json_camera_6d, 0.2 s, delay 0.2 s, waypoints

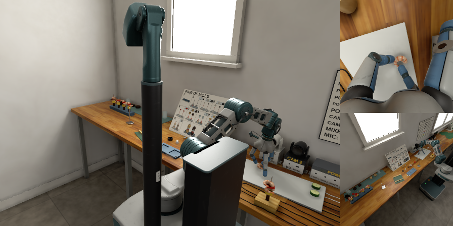R 515 280 1232, -6 89 45, 98 13 -13, 20, tips 0 -19 157, 124 0 138, 0 19 157, -124 0 138. Base. Camera 1558, 2 -94 -33
{"arm": {"position": [0.515, 0.280, 1.232], "rotation": [0.175, -0.432, 0.885, 0.983, 0.129, -0.132], "gripper": 0.020, "thumb": [0.000, -0.019, 0.157], "index": [0.124, 0.000, 0.138], "middle": [0.000, 0.019, 0.157], "ring": [-0.124, 0.000, 0.138]}, "base": [0.000, 0.000, 0.000]}

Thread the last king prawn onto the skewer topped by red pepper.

{"arm": {"position": [0.514, 0.300, 1.240], "rotation": [0.205, -0.431, 0.879, 0.977, 0.136, -0.161], "gripper": 0.020, "thumb": [0.000, -0.018, 0.157], "index": [0.124, 0.000, 0.138], "middle": [0.000, 0.019, 0.157], "ring": [-0.124, 0.000, 0.138]}, "base": [0.000, 0.000, -0.001]}
